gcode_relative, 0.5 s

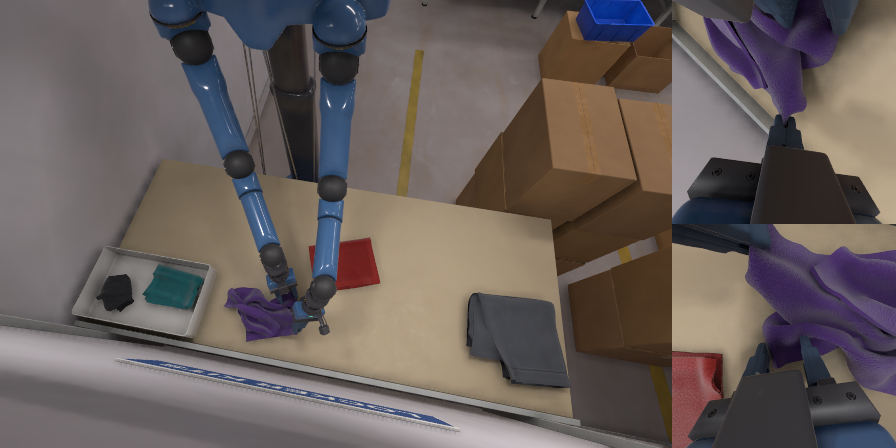R 644 135 24, 37 20 -91, 47 -88 0, 46. L 744 198 71, 47 -33 -82, -30 81 -50, 4. Base. Camera 849 344 1186, -41 -7 -91, -18 98 0

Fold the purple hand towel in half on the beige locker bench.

T1 G91 G1 X2.0 Y1.1 Z-5.4
T2 G91 G1 X0.0 Y0.0 Z0.0 A0.0 B0.0 C0.0 S3.0
